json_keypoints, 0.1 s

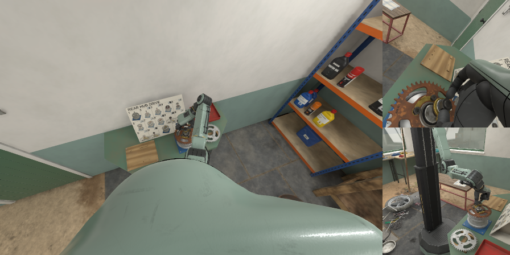R 587 -96 194, 0 0 -100, 3 100 0, 15, tips 23 32 129, 23 78 131, 8 54 76, -13 52 68. Base. Head -14 58. Camera 97 -17 993, 52 -13 -84, -24 -97 0
{"arm": {"points": [586.7, -96.0, 313.9, 586.4, -113.0, 193.8, 587.4, -78.3, 193.9], "thumb": [22.7, 32.3, 129.3], "index": [23.2, 78.1, 130.7], "middle": [8.1, 54.1, 76.2], "ring": [-13.4, 51.5, 68.3]}, "base": [0.0, 0.0, 0.000], "head": [-0.243, 1.006]}

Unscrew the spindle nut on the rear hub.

{"arm": {"points": [586.7, -95.9, 313.8, 586.4, -113.0, 193.7, 587.4, -78.0, 193.8], "thumb": [22.2, 32.5, 128.6], "index": [22.7, 80.7, 130.3], "middle": [8.1, 52.0, 85.6], "ring": [-13.4, 48.5, 76.6]}}
